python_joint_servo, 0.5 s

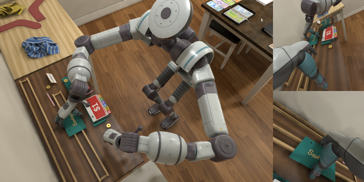R joints 106 33 -67 102 41 -87 63, 840 -59 23, 1 1 -100, 100 -6 1, 111, tips 22 -11 153, 30 122 155, 6 119 155. L joints 109 62 -64 106 102 -69 -28, 717 246 88, 0 1 -100, -37 93 0, 83, tips 21 14 152, 21 -124 154, 9 -54 93. Torso joints 274. Camera 874 633 1218, -34 -43 -83, -80 60 1
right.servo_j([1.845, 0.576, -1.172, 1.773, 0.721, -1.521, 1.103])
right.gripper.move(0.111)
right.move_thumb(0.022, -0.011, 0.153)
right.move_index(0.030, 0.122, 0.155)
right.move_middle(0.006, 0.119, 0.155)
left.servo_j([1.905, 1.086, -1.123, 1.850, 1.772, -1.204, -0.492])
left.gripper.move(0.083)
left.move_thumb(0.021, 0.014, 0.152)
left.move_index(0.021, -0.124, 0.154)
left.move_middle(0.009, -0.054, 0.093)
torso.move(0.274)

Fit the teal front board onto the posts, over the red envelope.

right.servo_j([1.850, 0.576, -1.168, 1.775, 0.725, -1.527, 1.101])
right.gripper.move(0.093)
right.move_thumb(0.021, 0.007, 0.156)
right.move_index(0.030, 0.109, 0.156)
right.move_middle(0.006, 0.117, 0.155)
left.move_thumb(0.021, 0.013, 0.152)
left.move_index(0.021, -0.129, 0.153)
left.move_middle(0.009, -0.055, 0.093)
